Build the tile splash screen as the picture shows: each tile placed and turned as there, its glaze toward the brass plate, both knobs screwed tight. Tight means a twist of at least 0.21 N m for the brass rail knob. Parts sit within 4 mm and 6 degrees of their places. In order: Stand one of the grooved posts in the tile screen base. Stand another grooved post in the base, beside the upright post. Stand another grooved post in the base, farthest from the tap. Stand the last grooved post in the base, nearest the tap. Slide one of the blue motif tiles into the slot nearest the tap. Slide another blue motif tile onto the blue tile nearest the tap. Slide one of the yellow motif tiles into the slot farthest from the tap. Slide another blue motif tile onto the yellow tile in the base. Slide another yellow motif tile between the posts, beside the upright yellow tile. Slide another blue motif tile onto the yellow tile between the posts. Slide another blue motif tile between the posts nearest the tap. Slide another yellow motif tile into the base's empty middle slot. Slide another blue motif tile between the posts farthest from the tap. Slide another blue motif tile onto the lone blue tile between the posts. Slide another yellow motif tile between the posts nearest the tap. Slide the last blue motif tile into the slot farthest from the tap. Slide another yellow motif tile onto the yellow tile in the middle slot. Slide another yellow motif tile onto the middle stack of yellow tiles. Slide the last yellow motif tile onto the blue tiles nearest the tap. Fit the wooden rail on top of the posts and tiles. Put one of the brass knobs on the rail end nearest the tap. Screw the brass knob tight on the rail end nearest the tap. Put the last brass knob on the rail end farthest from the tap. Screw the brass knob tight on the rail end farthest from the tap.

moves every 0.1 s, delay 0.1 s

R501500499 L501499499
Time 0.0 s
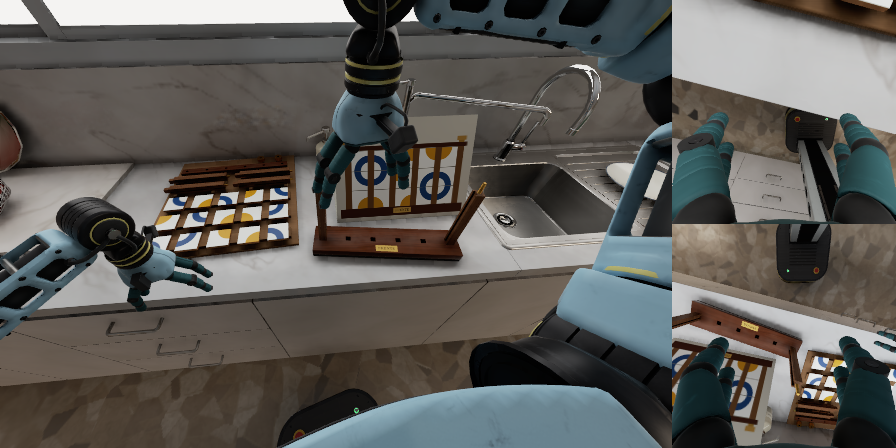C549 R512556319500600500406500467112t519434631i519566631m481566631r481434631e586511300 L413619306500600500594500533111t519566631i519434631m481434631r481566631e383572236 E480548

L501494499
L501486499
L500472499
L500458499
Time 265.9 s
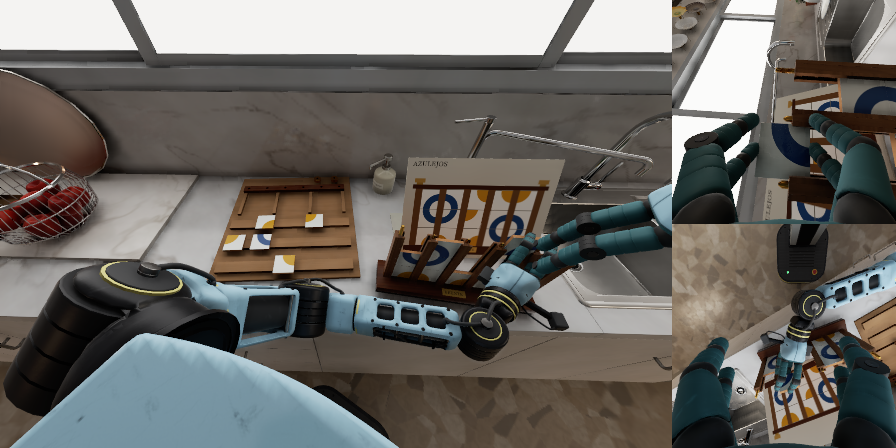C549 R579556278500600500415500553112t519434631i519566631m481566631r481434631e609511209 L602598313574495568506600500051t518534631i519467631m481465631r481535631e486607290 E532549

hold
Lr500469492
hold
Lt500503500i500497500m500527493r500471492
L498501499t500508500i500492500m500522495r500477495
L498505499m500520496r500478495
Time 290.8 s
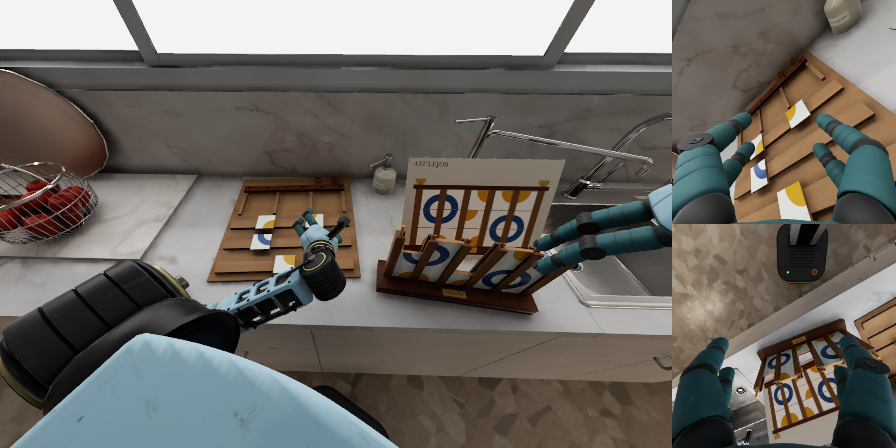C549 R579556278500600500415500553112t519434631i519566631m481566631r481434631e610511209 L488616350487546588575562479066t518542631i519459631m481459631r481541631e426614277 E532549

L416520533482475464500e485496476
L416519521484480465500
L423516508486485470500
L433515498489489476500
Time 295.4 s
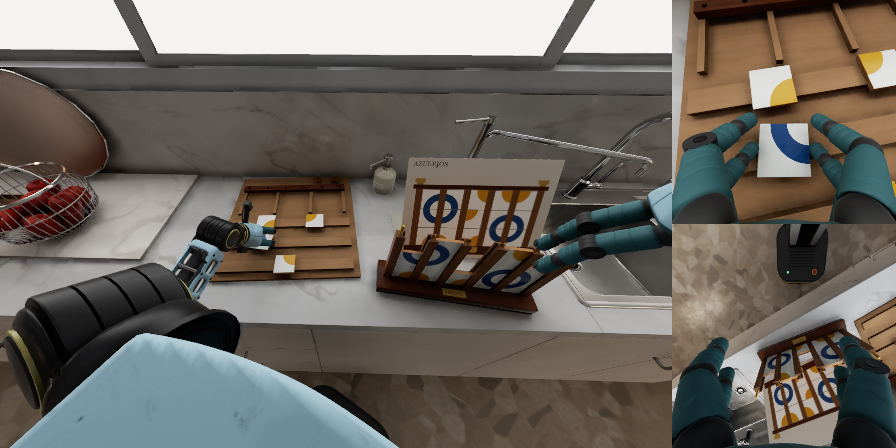C549 R579556278500600500415500553112t519434631i519566631m481566631r481434631e610511209 L444641361512579560598500481054t518536631i519465631m481464632r481537631e414607256 E532549

L500502500500524500500
L500502499500524500500
L500503499500524500500r500496500
L500503498500524500500
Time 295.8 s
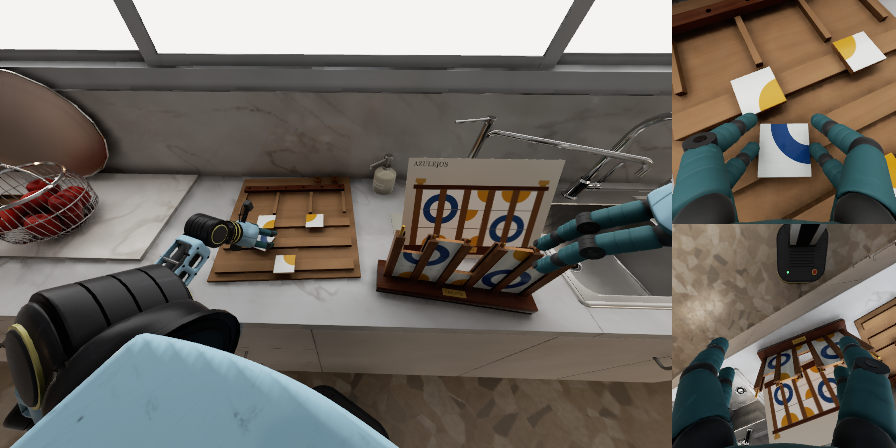C549 R579556278500600500415500553112t519434631i519566631m481566631r481434631e610511209 L445641361527579555590500457055t518536631i519465631m481464631r481537631e407601258 E532549

L500504498500524500500
L500502499500523500500m500503499r500495500
L501501499500522500500e488487514
L501500499500519500500r500494499
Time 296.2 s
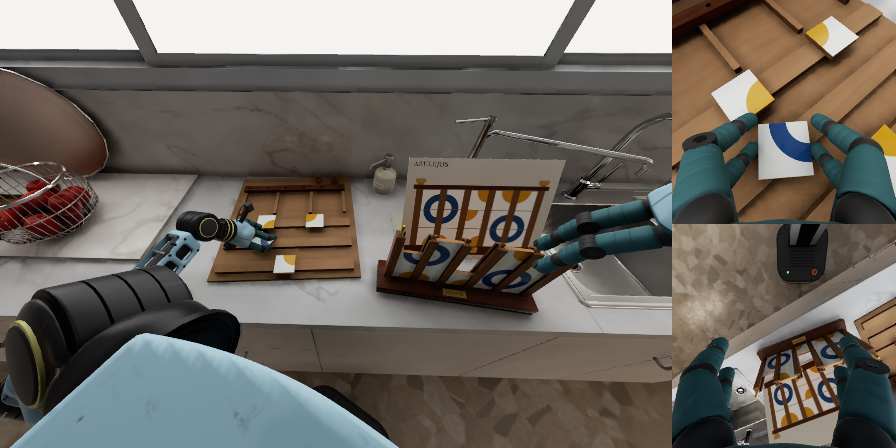C549 R579556278500600500415500553112t519434631i519566631m481566631r481434631e610511209 L445642361540579547577500436055t518536631i519465631m481464631r481537631e402597261 E532549

L501499499501514500500
Lm500504500
Lm500505500
L500499498500501500500r500495500
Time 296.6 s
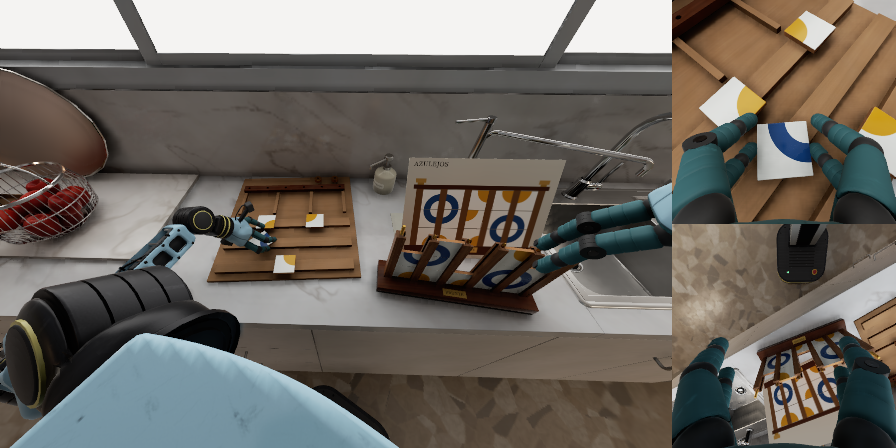C549 R579556278500600500415500553112t519434631i519566631m481566631r481434631e610511209 L446642360547579540565500424055t518536631i519465631m481463631r481536631e400594265 E532549

hold
Lm500506500r500494500
hold
L500500499
L500497499t500497500i500504500
L500491499t500491499i500514498m500515498r500485498
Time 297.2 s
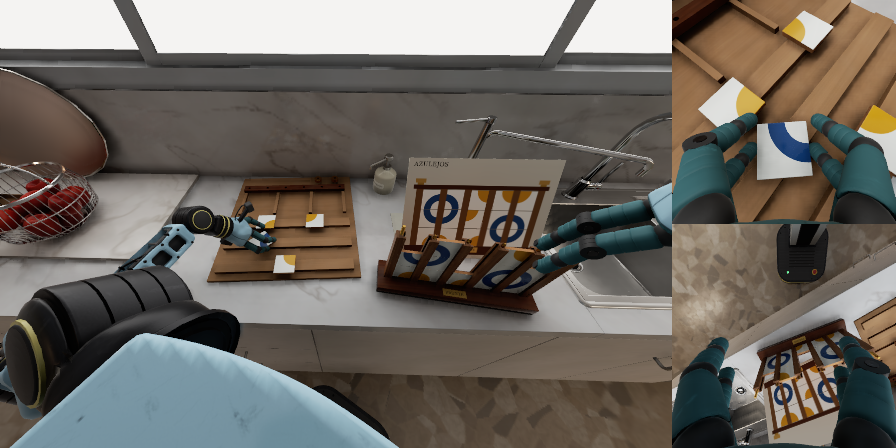C549 R579556278500600500415500553112t519434631i519566631m481566631r481434631e610511209 L446642360547579539564500423054t518535631i519465631m481463631r481536631e400594265 E532549

L500484499t500484497i500524495m500525495r500475494
L500477499t500501500i500498500m500503500r500498500
L500478499m500503500r500498500
Lm500504500
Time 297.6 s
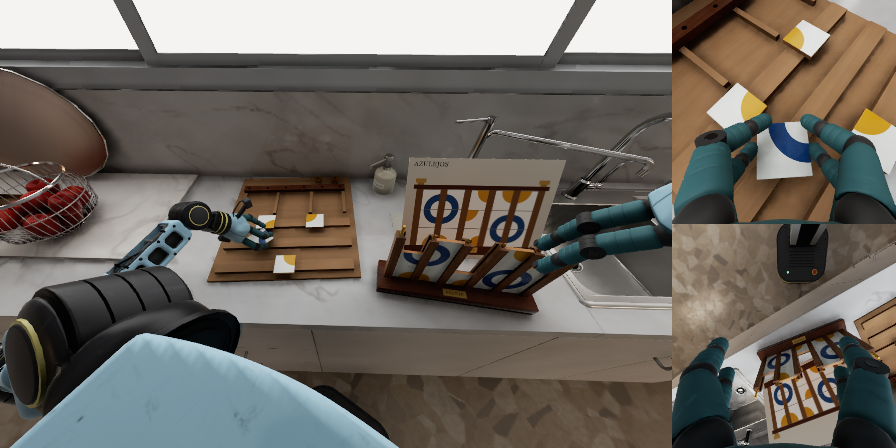C549 R579556278500600500415500553112t519434631i519566631m481566631r481434631e610511209 L446637360547579539564500423034t518527630i519477630m481463631r481536631e400593265 E532549

Lm500505500
Lm500506499r500495499
L501498499
Lm500507499r500494499
L502498498
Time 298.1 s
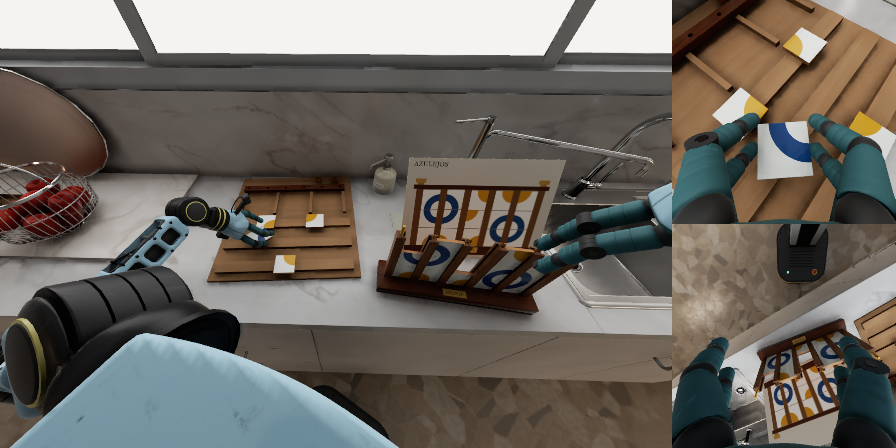C549 R579556278500600500415500553112t519434631i519566631m481566631r481434631e610511209 L446635360547579539564500423050t518533631i519467631m481464631r481537631e399593265 E532549

L511494498504502501500m500507499r500493499
L524489499508504503500m500508499r500492499
L539482502512506504500
L552476505516507506500m500509499r500491499
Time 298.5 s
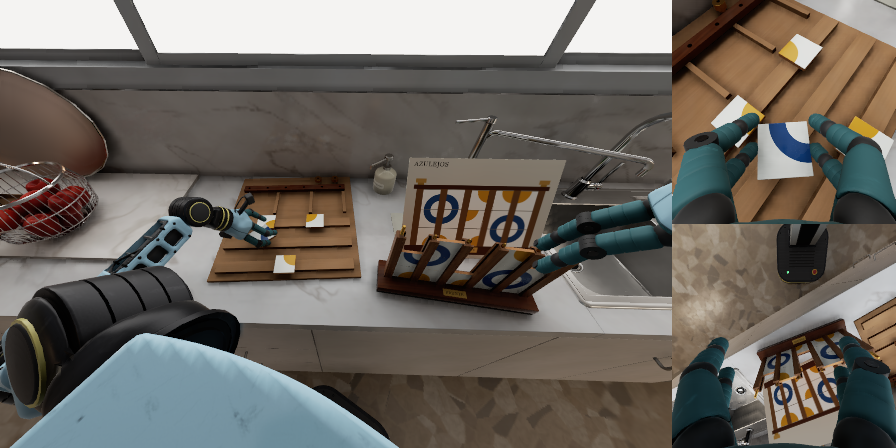C549 R579556278500600500415500553112t519434631i519566631m481566631r481434631e610511209 L450633360547578541562504422050t518533631i519467631m481464631r481536631e399593265 E532549

L564469507519509507500
L572462508521510507500m500510499r500490499e505501533
L577457507522511507500e507500542
L578453505523511507500r500489499
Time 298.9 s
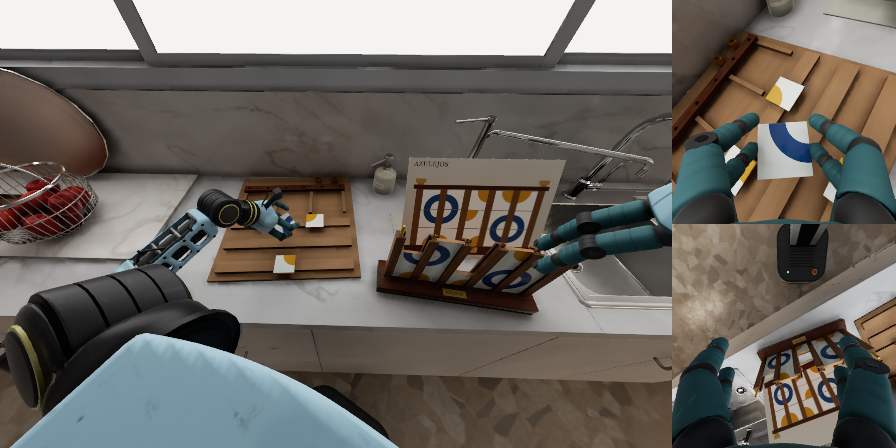C549 R579556278500600500415500553112t519434631i519566631m481566631r481434631e610511209 L469624363545572552553525419050t518533631i519467631m481464631r481536631e400594271 E532549

L578451501523511508500m500511499
L577449498523511508500r500488499
L576448495522511508500m500512499
L575447491522511508500
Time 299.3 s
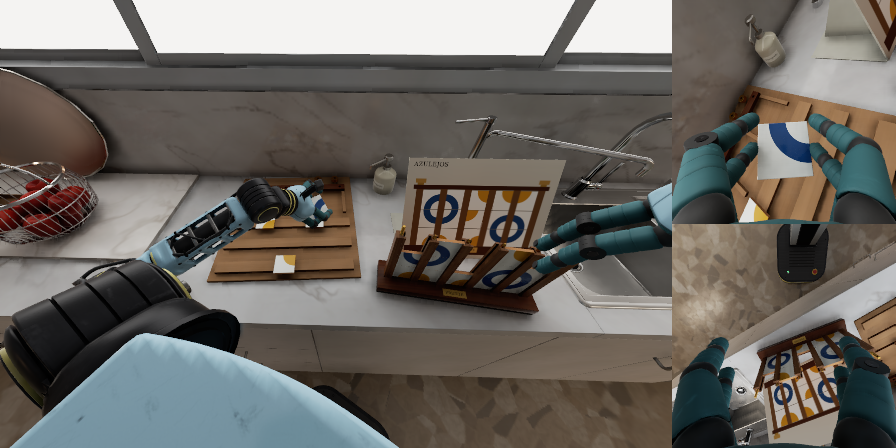C549 R579556278500600500415500553112t519434631i519566631m481566631r481434631e610511208 L494609364546563563541548422050t518533631i519467631m481464631r481536631e405594287 E532549

L574446487522511508500r500487499
L573446482523512508500m500513498
L572447476523513508500r500486498
L571448470524513509500
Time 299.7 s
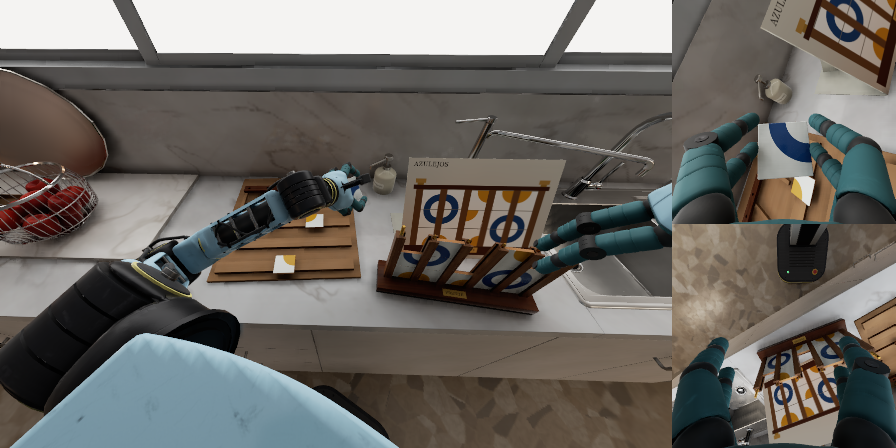C549 R579556278500600500415500553112t519434631i519566631m481566631r481434631e610511208 L517593361548551571527569433050t518533631i519467631m481465631r481536631e420597304 E532549

L569451461525514510500m500514498r500485498
L566455453526515510500
L559464442527516511500r500484498
L551475433528517511500m500515498e545496509
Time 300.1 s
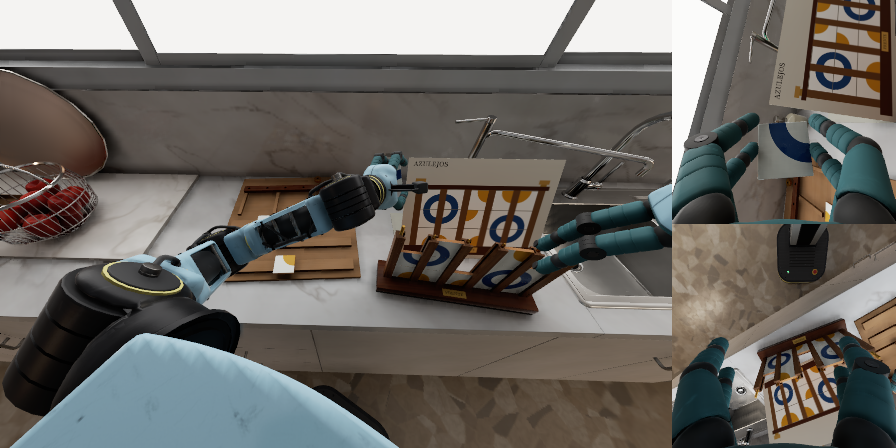C549 R579556278500600500415500553112t519434631i519566631m481566631r481434631e609511208 L539577349554536576509587451050t518533631i519467631m481465631r481536631e442598313 E532549

L536494425529518511500r500484497e526500502
L522511423528518511500r500483497e508504497
L507528431525517510500m500516498e488508492
L497538446521514508500r500483497e475507491
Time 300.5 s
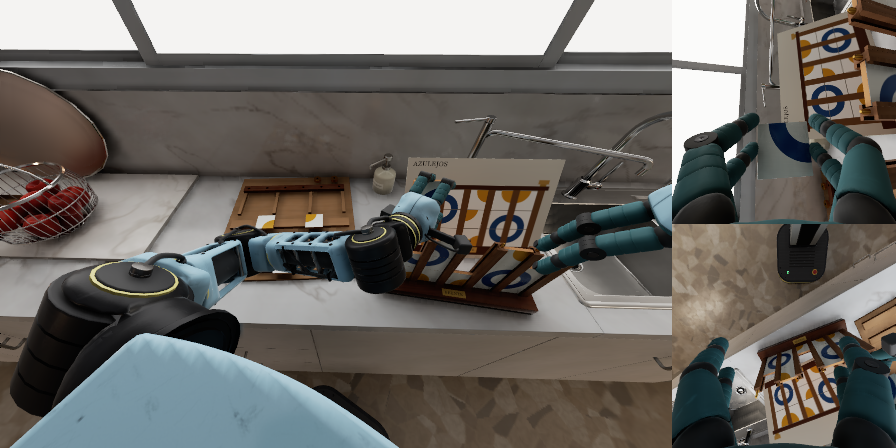C549 R579556278500600500415500553112t519434631i519566631m481566631r481434631e609511208 L550575326565520574491598481050t518533631i519467631m481464631r481536631e453598315 E532549

L493540468516511506500m500517497r500482497e467503494
L493537489512508505500
L496529505507506503500
L499520514504503502500m500518497r500481496
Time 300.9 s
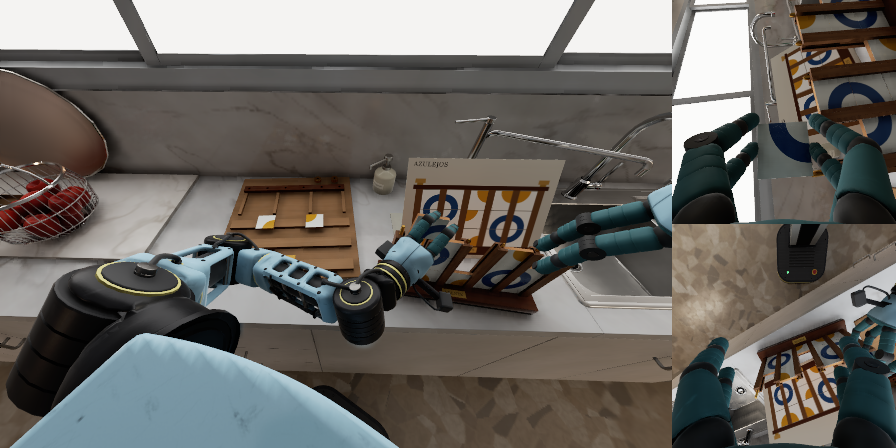C549 R579556278500600500415500553112t519434631i519566631m481566631r481434631e610511209 L550587317572512569483599501050t518533631i519467631m481465631r481536631e446600313 E532549

L500512512
hold
Lm500519496r500480496
L499500500
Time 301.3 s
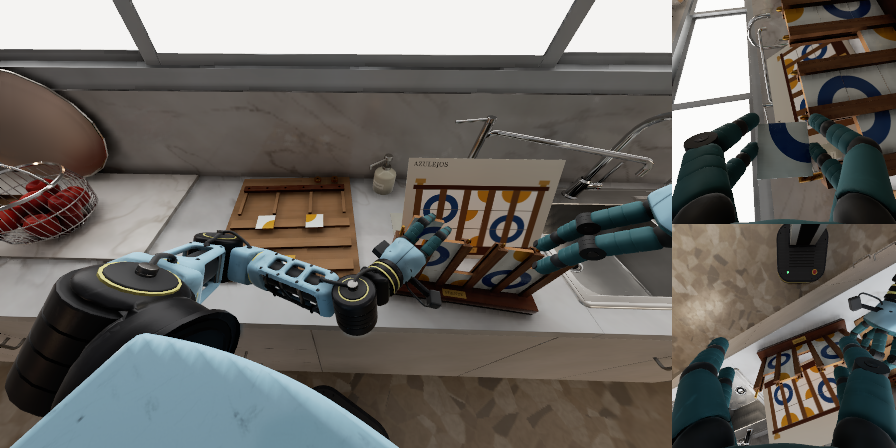C549 R579556278500600500415500553112t519434631i519566631m481566631r481434631e609511208 L550591320573511568482598503050t518533631i519467631m481464631r481535631e441599313 E532549

hold
Lm500520496
Lr500479496
hold
L499499501r500479495
L500499503m500521495r500478495
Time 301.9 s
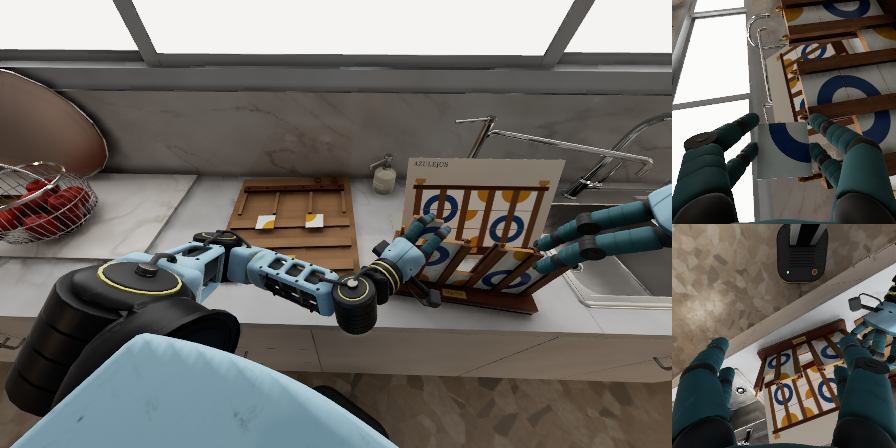C549 R579556278500600500415500553112t519434631i519566631m481566631r481434631e609511208 L550591320573511568482598503050t518533631i519467631m481465631r481535631e441598313 E532549

L500500505
L500500506500501500500m500522495
L500502505
L500503502r500477495
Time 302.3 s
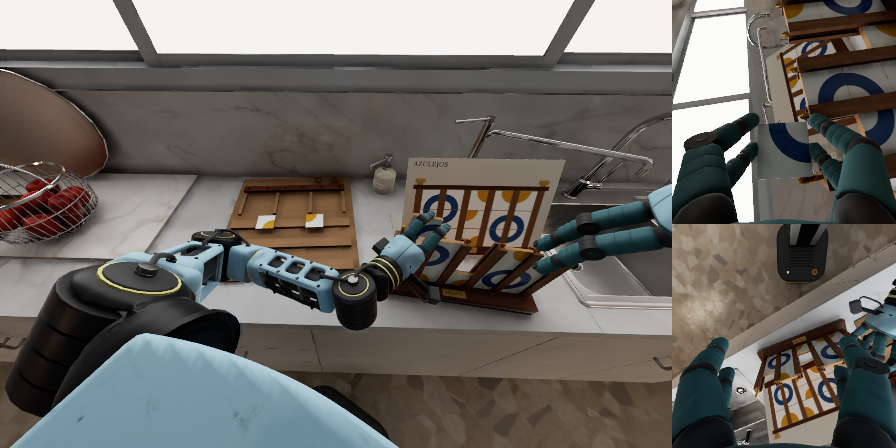C549 R579556278500600500415500553112t519434631i519566631m481566631r481434631e609511208 L550591322573511567482598503050t518533631i519467631m481465631r481535631e440598314 E532549

L499504500
L499504499m500523495
L500505499
L501505499r500476494
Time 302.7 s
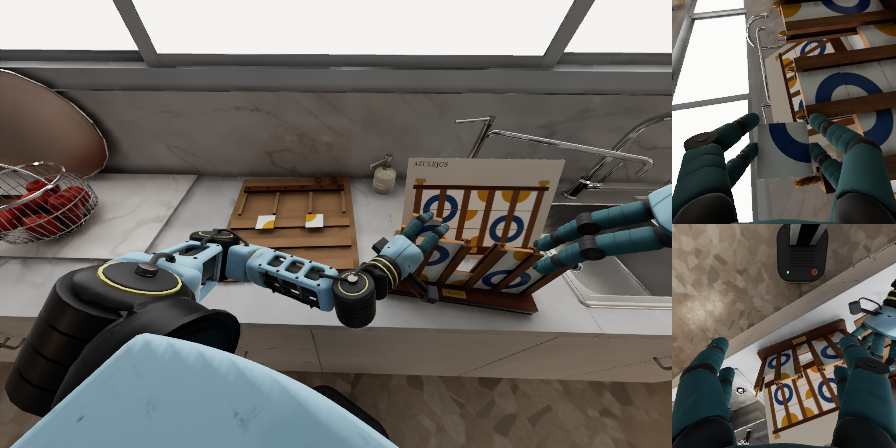C549 R579556278500600500415500553112t519434631i519566631m481566631r481434631e609511208 L550592322573511567482598503050t518533631i519467631m481465631r481535631e439598314 E532549

L501505499500500499500m500524494
L500506499499500498500
L499506499499500497500
L498507499499500495500m500525494r500475494
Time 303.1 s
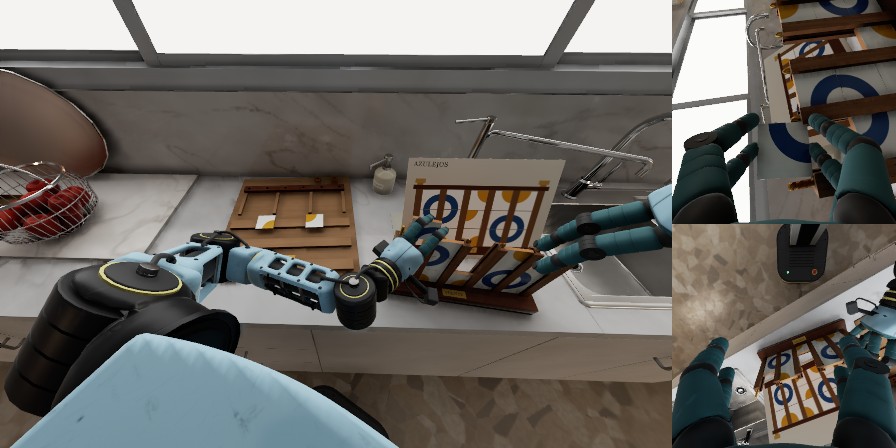C549 R579556278500600500415500553112t519434631i519566631m481566631r481434631e609511208 L551594322574511567483599503050t518533631i519467631m481465631r481535631e440598313 E532549

L497507500499500494500
L497508499499500494500
L497508499500500495500
L498507499500500496500m500526494r500474494
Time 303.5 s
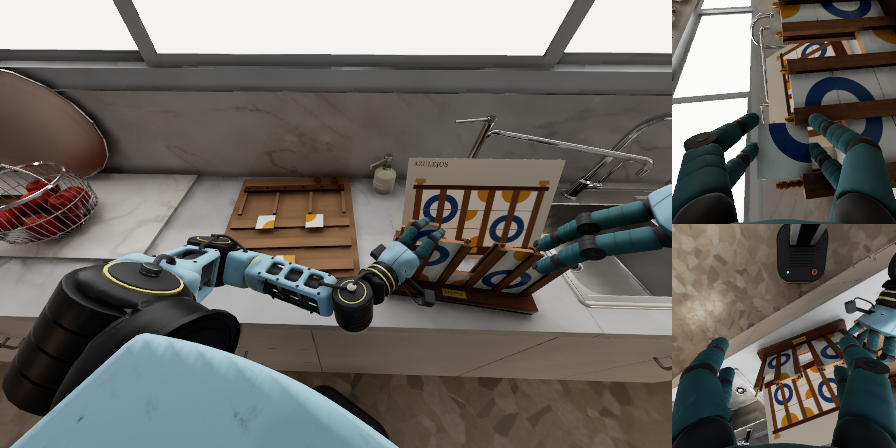C549 R579556278500600500415500553112t519434631i519566631m481566631r481434631e609511208 L550597322574507567489599501050t518533631i519467631m481465631r481535631e438599311 E532549

L498507499500500497500
hold
Lr500473493
Lm500527493
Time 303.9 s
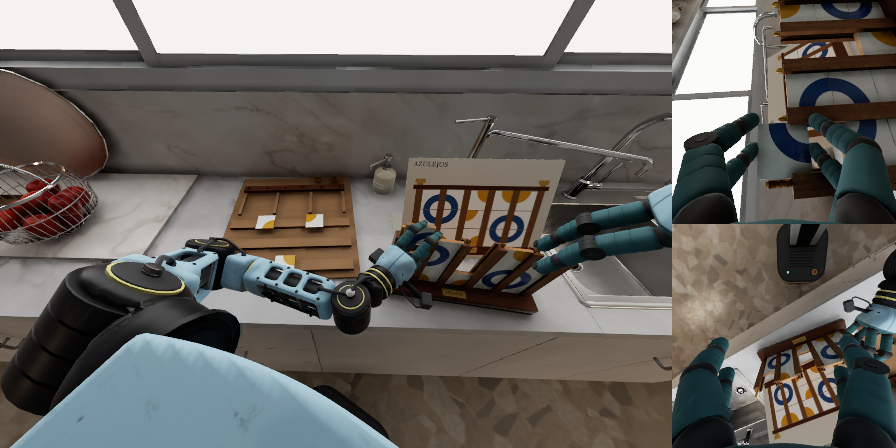C549 R579556278500600500415500553112t519434631i519566631m481566631r481434631e609511208 L550599322574505567492600501050t518533631i519467631m481465631r481535631e437600310 E532549

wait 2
L499503499t500508500i500492500m500520496r500480496
L499507499m500519496r500481496
L499510499m500518497r500482497
L499511499m500517497r500483497e500500500
